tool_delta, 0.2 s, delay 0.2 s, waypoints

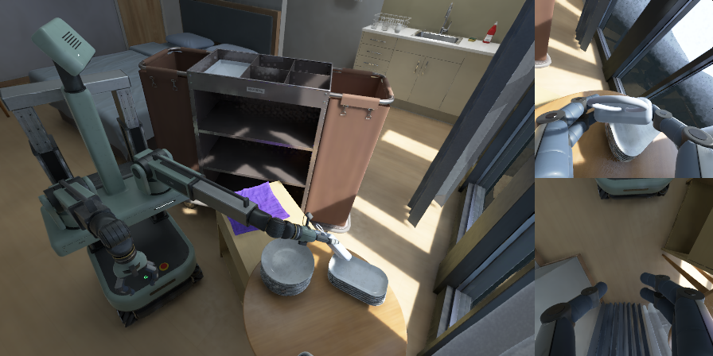R -356 845 439, 8 99 -7, 76 -1 65, 45, tips 0 -32 145, 12 30 147, -12 30 147. L 295 852 655, 90 41 14, 38 -58 -72, 60, tips 0 39 145, 12 -38 147, -12 -38 147. Camera 1594, 4 64 76, 100 -6 0

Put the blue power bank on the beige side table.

R500500500500500500501t500500500i500500500m500500500 L511480492501500501485t500467490i500528494m500527492
